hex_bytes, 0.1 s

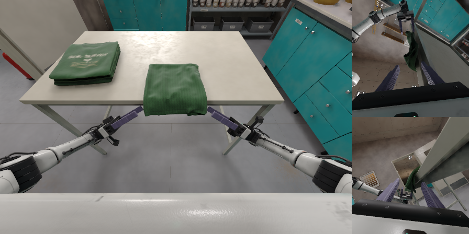R 163 454 345, -86 -41 31, 1 59 81, 76. L -173 452 347, 87 -41 28, 1 58 81, 76. Base. Head 0 55. Camera 1225, 0 82 57, 100 0 0

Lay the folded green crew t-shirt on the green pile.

7FB80081A80080080067580B7FE81780F7F9814676800800800800800
